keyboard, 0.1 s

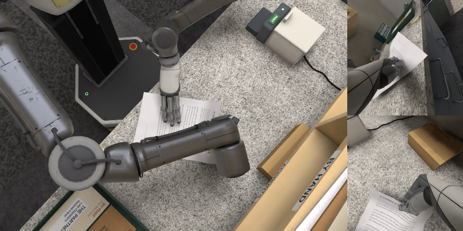R 123 893 146, -49 74 46, 79 60 -13, 0, tips 17 40 135, 18 55 135, 7 47 70, -11 44 62. L -2 965 305, 27 96 -5, 12 2 99, 39, tips 31 -105 100, 29 -155 104, 5 -166 110, -19 -156 106. Camera 953, -1 97 23, 100 1 0

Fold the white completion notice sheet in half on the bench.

R> a6 r6 w1 l1 L> d1 z2
